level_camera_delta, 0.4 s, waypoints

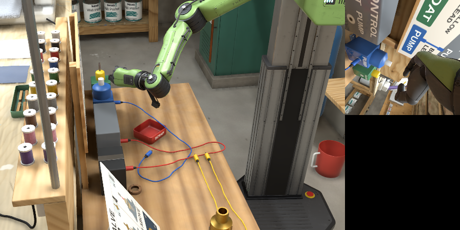R -161 738 1445, -13 18 98, -99 -1 -13, 12, tips 18 27 106, 17 66 107, 6 44 74, -10 40 66. Base. Camera 949, 1 53 85, 100 -2 0

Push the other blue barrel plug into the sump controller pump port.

R500500501499500500501t500500500i500500500m500500500r500500500 B609495442
